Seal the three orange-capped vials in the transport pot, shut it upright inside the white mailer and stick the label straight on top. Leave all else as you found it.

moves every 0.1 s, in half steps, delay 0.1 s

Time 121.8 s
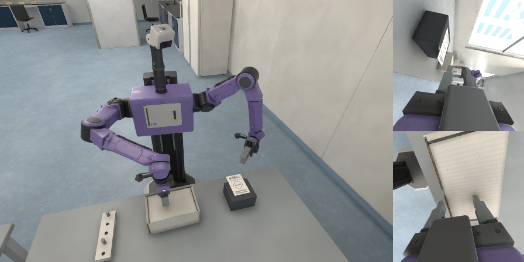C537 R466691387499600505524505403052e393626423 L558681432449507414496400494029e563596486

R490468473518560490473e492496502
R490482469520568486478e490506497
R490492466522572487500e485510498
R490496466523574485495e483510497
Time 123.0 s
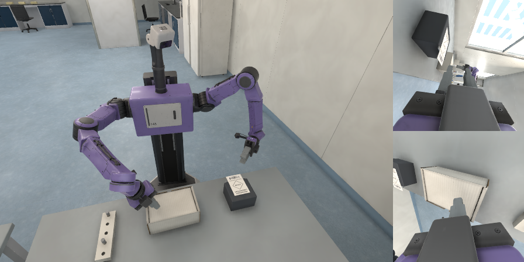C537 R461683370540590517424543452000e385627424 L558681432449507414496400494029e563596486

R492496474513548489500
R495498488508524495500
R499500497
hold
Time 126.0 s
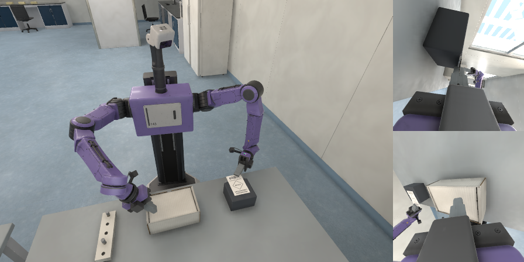C537 R460683366549587511417550477000e381626424 L550696420449507414496400494000e569610478

hold
hold
L500498500
L500474500
L500448500
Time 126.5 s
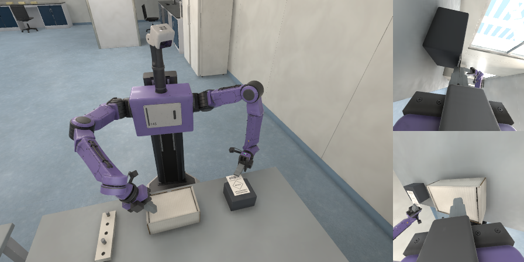C537 R460683366549587511417550477000e381626424 L550696420449506414497400495000e569610478

L496424500
L486418496
L459432487
L430450473
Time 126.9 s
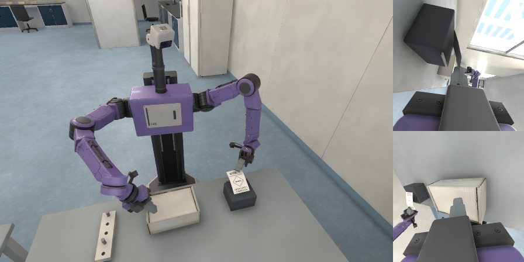C537 R460683366549587511417550477000e381626424 L550686420449507414496400494000e563600479

L405474465
L393486460
L389496460
L389498460
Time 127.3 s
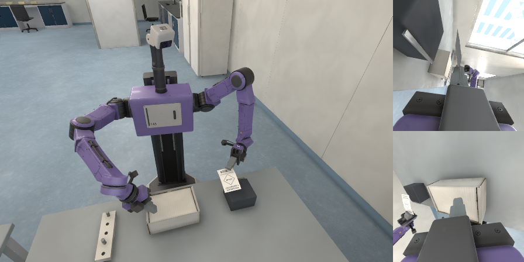C537 R460683366549587511417550477000e381626424 L535679415449507414496400494000e553593477

L389498460
L389498460
L389498460
L389498460
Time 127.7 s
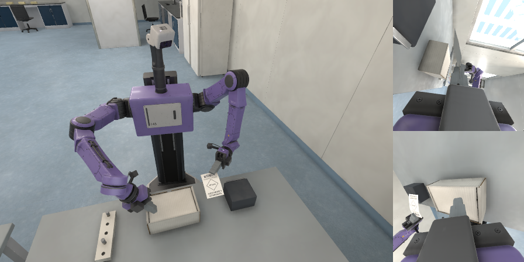C537 R460683366549587511417550477000e381626424 L516679407449507414496400494000e546592471

L389498460
L389498460500498500500
L387498459
L389500460
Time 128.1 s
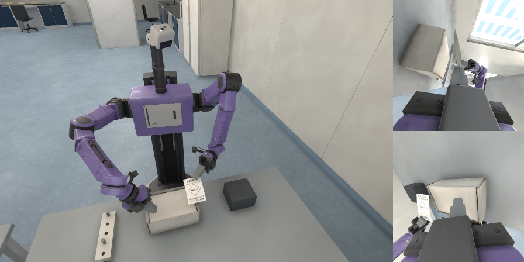C537 R460683366549587511417550477000e381626424 L497679400449507414496400494000e537593465

L399508463
L414520468
L443536478
L470546487e474544461
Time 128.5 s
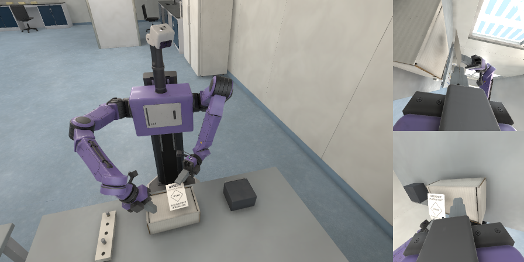C537 R460683366549587511417550477000e381626424 L478680394450508414496400494000e528596459

L491552495e484546465
L498552499e488544470
L502536501
hold
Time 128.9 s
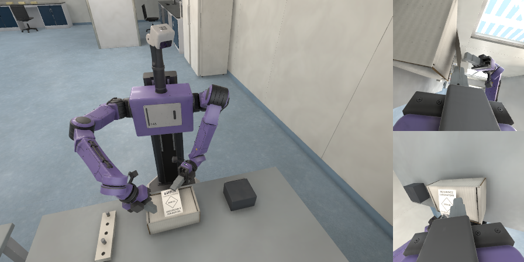C537 R460683366549587511417550477000e381626424 L475688392450507414496400494000e524604452

hold
hold
hold
L500500500
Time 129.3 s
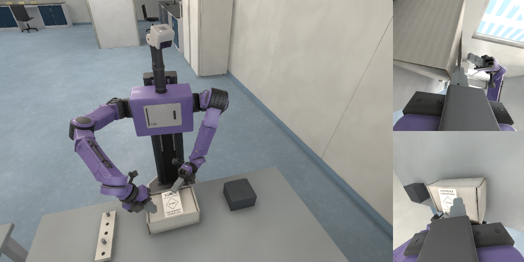C537 R460683366549587511417550477000e381626424 L475691393450507414496400494000e524606451

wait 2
R540510512
R576520521
R601532529
R593536527e556520491
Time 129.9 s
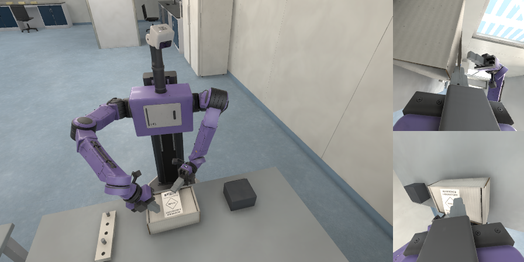C537 R465684367549586512417550477000e384627424 L474691393450507414496400494000e524606451

R563536519e538520495
R529534510
R506532501
R500530500
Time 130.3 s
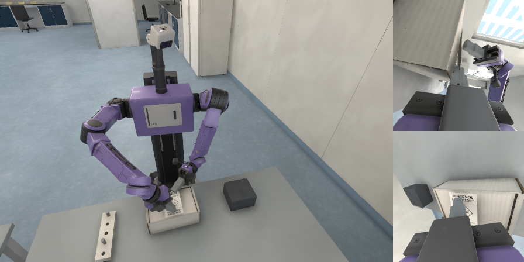C537 R478690371549587512416550477000e392630423 L475691393450507414496400494000e524606451

R500520500
hold
hold
R500510500 L500492500500500500516
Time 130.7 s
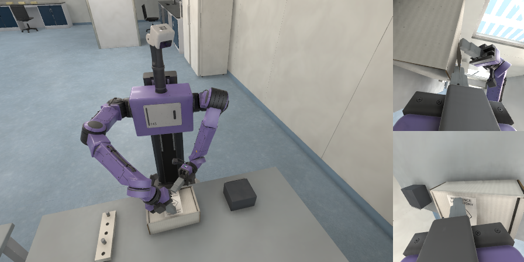C537 R478693371549586511417550477000e392631422 L475691392450507414496400494000e524606451

L500486500
L500486500
hold
L501498498
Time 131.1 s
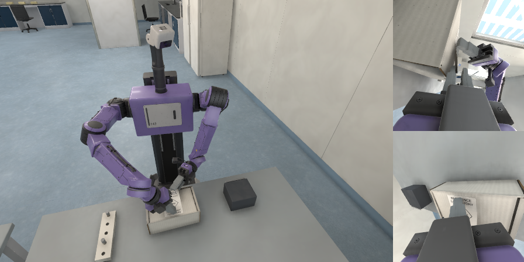C537 R478693371549586511417551477000e392631422 L475689393450507414496400494016e524605452

L500500500
L496500514
L493498528500500500515
L493492543
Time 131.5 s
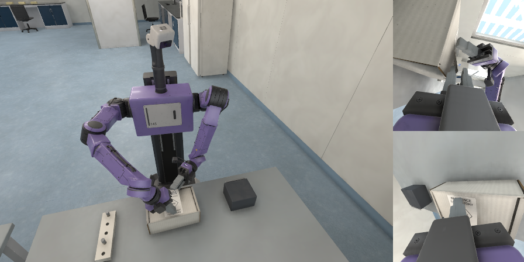C537 R478693371549586511417551477000e392631422 L474689393450507414496400494016e524604452

L499482546500500500534
L516456540
R500508500 L535440532
R498496499 L547412518e533410589
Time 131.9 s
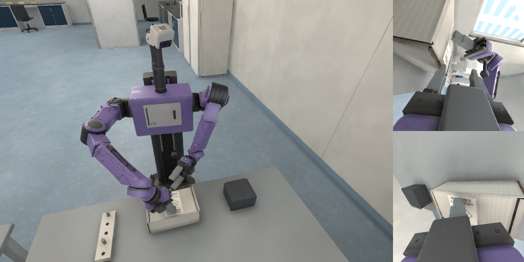C537 R478693371550586511417551477000e392631422 L474684400450506414496400495060e525601454

R496484507 L547406511e530412599
R492484525 L531432507
R487490541
R489510538
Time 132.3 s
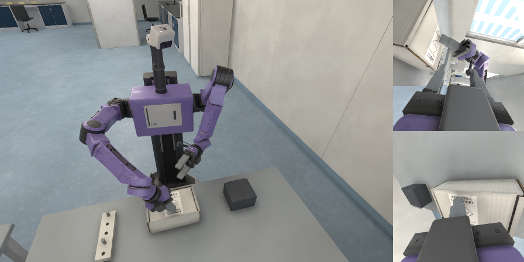C537 R478691372549586511417550477000e391629423 L482670403450507414496400494060e530587470

R493526519 L501500498
R499526506
R499512502
R498496503
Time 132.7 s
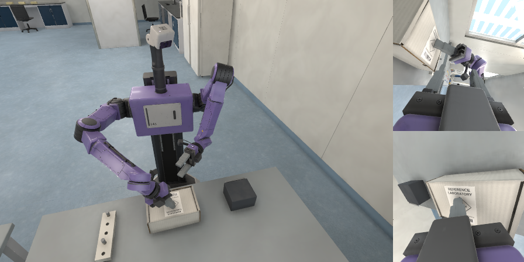C537 R477693377549586511417550477000e387627423 L482669403450507414496400494060e530586471

R497484510
R493484528e478484506
R488490544e465484507
R490512541
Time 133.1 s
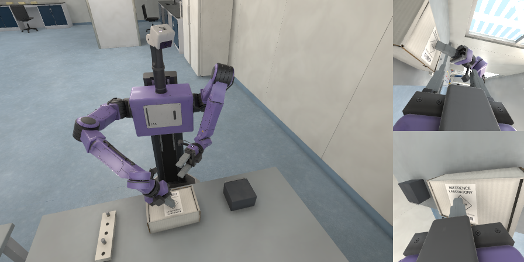C537 R476691379549586511417550477000e385626424 L482669403450507414496400494060e530586471

R494524522
R499526506
R500512500
R498496503
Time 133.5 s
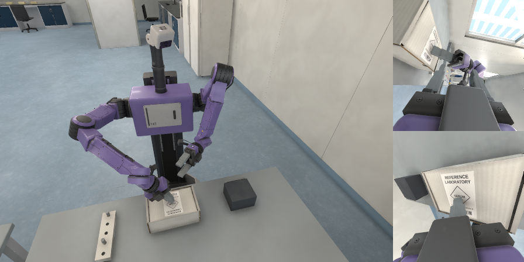C537 R475693384549586511417550477000e381625424 L482669404450507414496400494060e530586471

R497482510
R491482527
R488492544
R488514540 L499498502
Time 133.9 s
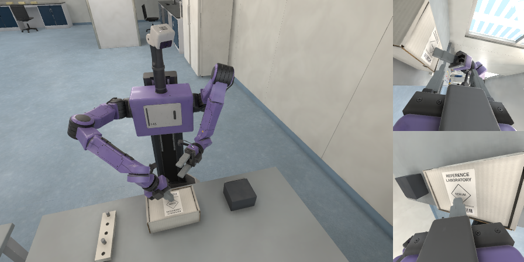C537 R474691386549586511417550477000e380623425 L482669403450507414496400494060e530586471

R494526522
R500524504
hold
hold
